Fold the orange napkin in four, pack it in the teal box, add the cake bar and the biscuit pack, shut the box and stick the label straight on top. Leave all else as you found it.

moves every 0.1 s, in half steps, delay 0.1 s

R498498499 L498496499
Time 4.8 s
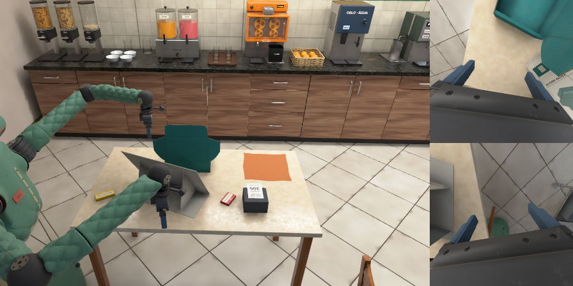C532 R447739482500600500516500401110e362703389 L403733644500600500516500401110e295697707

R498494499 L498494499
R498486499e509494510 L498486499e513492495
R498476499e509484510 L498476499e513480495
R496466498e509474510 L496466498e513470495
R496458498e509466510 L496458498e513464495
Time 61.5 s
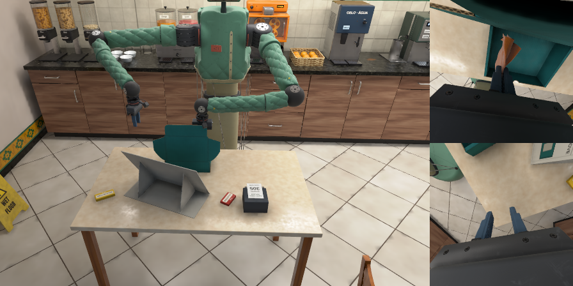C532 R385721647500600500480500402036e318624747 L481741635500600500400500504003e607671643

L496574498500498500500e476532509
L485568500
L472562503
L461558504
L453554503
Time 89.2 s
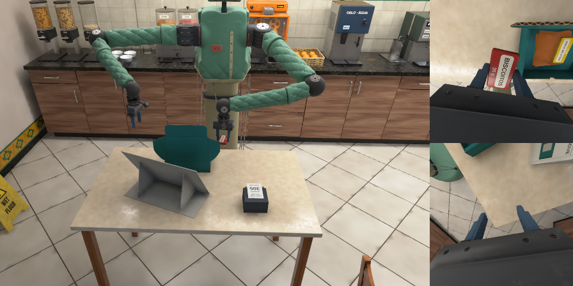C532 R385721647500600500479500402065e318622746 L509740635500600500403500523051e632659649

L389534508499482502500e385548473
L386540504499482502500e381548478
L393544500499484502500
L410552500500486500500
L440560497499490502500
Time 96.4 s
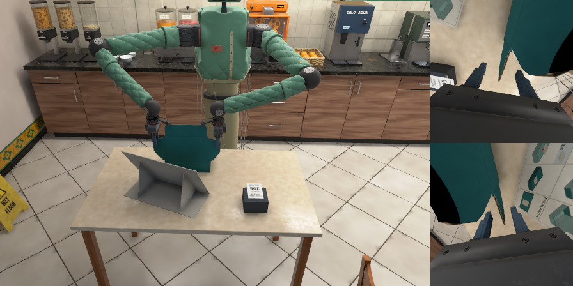C532 R416735618500600499496499400041e335623698 L503735615500600499503501600064e622643640

hold
R503496503499500502460 L501498503500500500460
L502498501500500500460
L502496501500500500460
L503496503500500500460
L503498503500500500476
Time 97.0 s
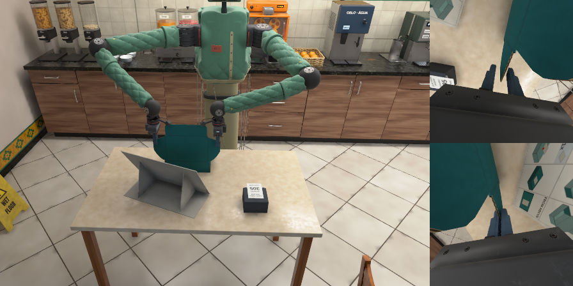C532 R416735618499600499496499400003e335623698 L503735615500600499503501600024e622643640

hold
hold
L501496503
R502498505500504500500 L502496505499494502500
R502498510500516500500 L500496509499484502500
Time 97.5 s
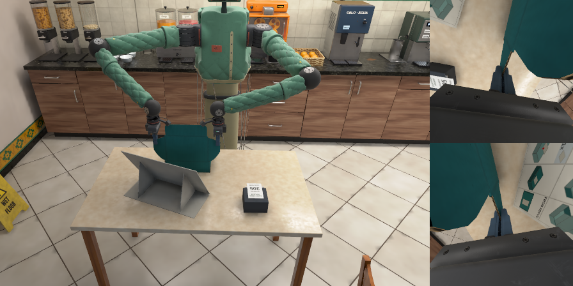C532 R416735618499600499496499400002e335623698 L503735615500600499502501600003e622644640

R505498518501534498500 L499496517500468500500
R508498526501552498500 L497496527502450501500
R512498532500564500500e501508498 L494498532501436503500e492526503
R517498531500566500500e502506495 L490498533501432503500e488524501
R520498529501570498500e502508495 L484498530502430501500
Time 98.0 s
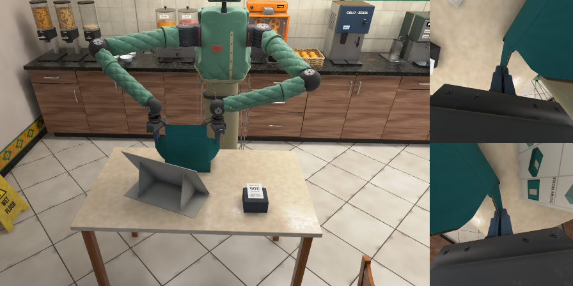C532 R418735624499600499451499413002e334624701 L502735621500600499456501590003e623648642

R524498526501570498500e507514490 L481498529502432501500
R525498522500568500500e508514486 L479498528502432501500
R528498521500566500500e510510483 L477498523502432501500
R531498518500568500500e511512481 L474498519502432501500
R533496515500568500500e515514476 L473498516502432501500
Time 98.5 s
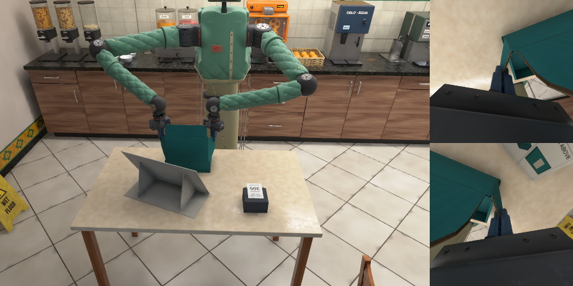C532 R423735629499600499412499453002e334626701 L497735626500600499415501552003e620653642

R533498510498566499500e515514476 L472498514499434502500
R531500509496562500500e514516478 L472500514497438503500
R526504516487550499500e506514492 L477502518489450504500
R519512526475534498500 L485510528476466505500
R512520536463520499500 L492518538465480504500
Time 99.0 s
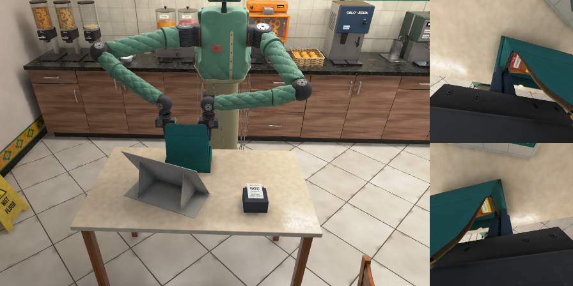C532 R431736632499600493400500505002e335628698 L490736630500600493400500500003e615660642

R506524540461510500500 L497522540462492503500
R503528538460502502500 L501526538460498502500
R502532534460500502500 L502528534460500502500
R503534532461500500500 L504532530460500502500e481528504
R503534528462500501500 L504532526462500501500e474528504
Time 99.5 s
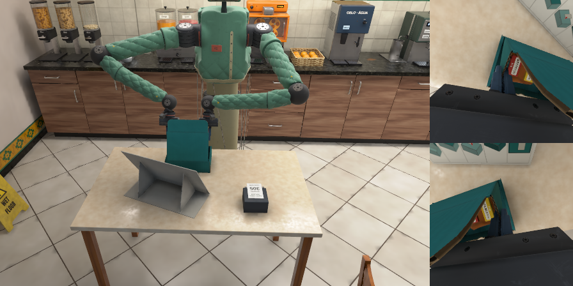C532 R432743641498590457401503511002e330637710 L489743639499591458400496495003e612668644

R502536525462500501500 L502532525462500501500e473534506
R500540524462498503500 L502536525460500502500e468540508
R501540522462498503500 L503536519460500502500e466536507
R501540518462500503500 L503538517461500500500
R502532514469500501500 L503530512469500501500
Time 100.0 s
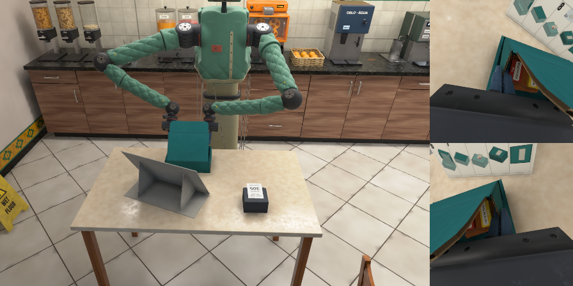C532 R432753647497569428401506509002e330649716 L489753645498570428400494497003e605676645

R502524510480500500500e512530492 L502520510478500501500
R502514505489500500500 L501508507487498501500
L501502503
R501500503499500502500 L502498501497500501500
hold
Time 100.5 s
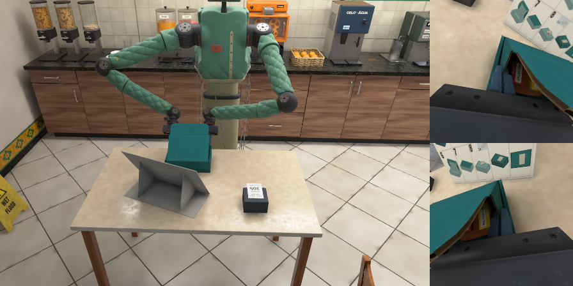C532 R432758648497558419401507508002e332656716 L489758646498559419400493498003e600683647

hold
hold
hold
L501494503
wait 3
R504498502500500500540
R504498502500500500540
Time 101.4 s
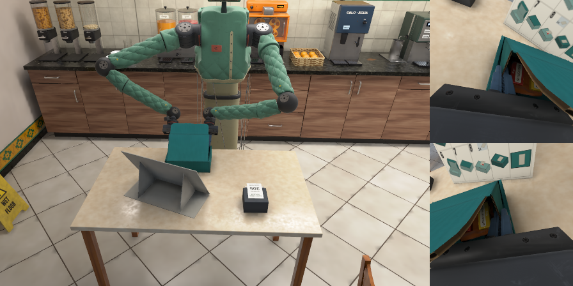C532 R432758648497558419401506508002e332656716 L489757646498559419400493498003e601682647

R502498501500500500540
R501498503500500500540
R501496503500500500540
R501496503500500500540
hold
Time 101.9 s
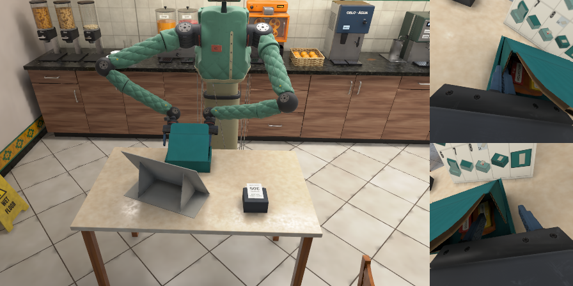C532 R432758648497558419401507508082e331656716 L489757646497559419400493498003e601682647

hold
R502492510
R505482524
R502470540
R495462550
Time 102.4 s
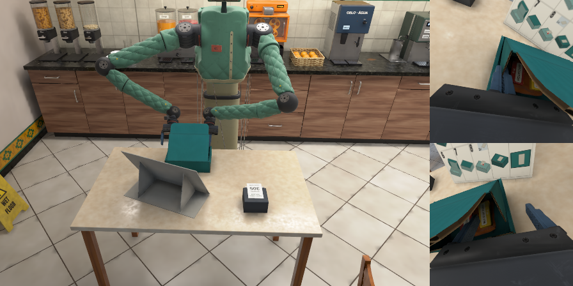C532 R432756650497559419401507508100e331656717 L489757646498559419400493498003e601682647

R473464547e475466546
R439476534e466448566
R411482522e462436586
R399486514
R411478493504502506500
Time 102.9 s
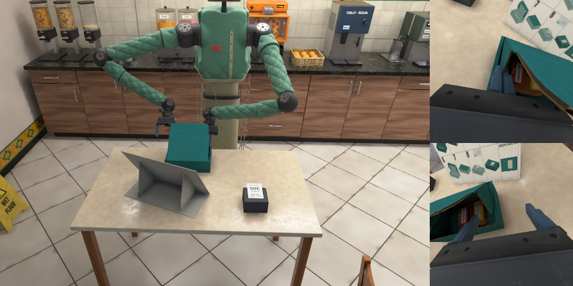C532 R420749660497559419401507508100e323645734 L489757646497559419400493498003e601682647

R430466465512506518500
R456454437518510528500
R473446418523510532500
R492450415528510535500e517500418
R511458417533508534500e531502382
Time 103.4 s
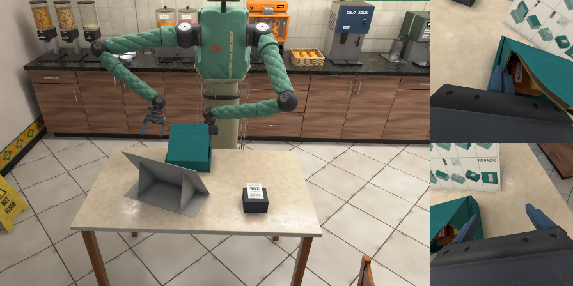C532 R403740649482566427402488513100e320636741 L489757646498559419400493498003e601682647

R528474432537496525500
R544488452545478511500
R552502471548466500500
R563510478549460493500
R571516479548458491500
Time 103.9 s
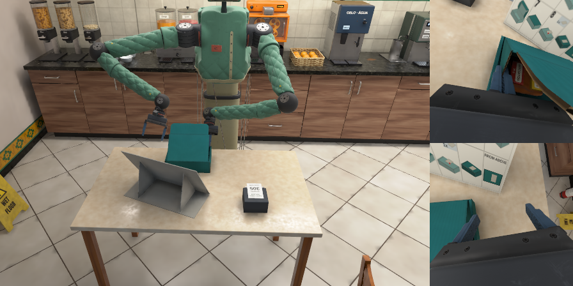C532 R410736632476585452405469492100e326634718 L489757646498559419400493498003e600682647

R578518478548456486500e543488409
R583520480547456484500
R582518482543456482500
R580518483540456479500
R579516485537456475500
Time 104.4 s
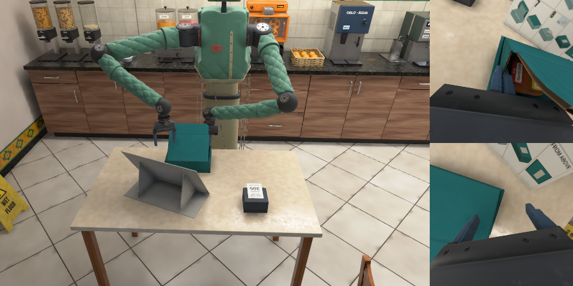C532 R430741626501599488415494447100e336632697 L489757646498559419400493498003e601682647

R576516486534456473500
R576514486531456470500e559530428
R576512486530458467500e561538431
R580512483530458463500e563552436
R577512484526460461500e567566442
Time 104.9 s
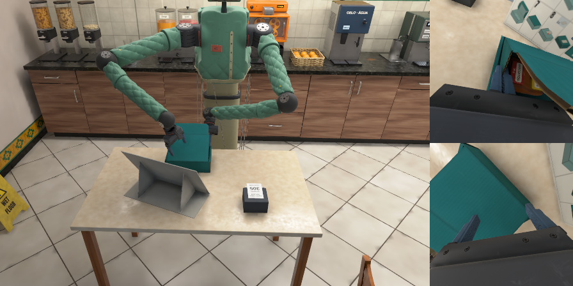C532 R450746621524594524446533422100e349637679 L489757646498559419400493498003e600682647

R578512482526460457500e573574445
R569510487522466460500e568572456
R559512496519472462500e561568466
R543514506511482474500e547554477
R537522516506492487500e539540480
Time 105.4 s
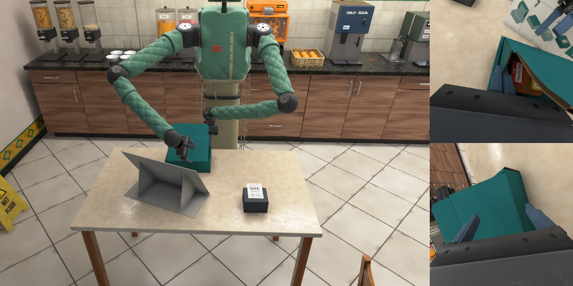C532 R468750616542573554491562422100e365654668 L489757646498559419400493498003e600682647

R532526525
R526530529502500501500
R519526530504500502500
R514514524506500501500
R507504514
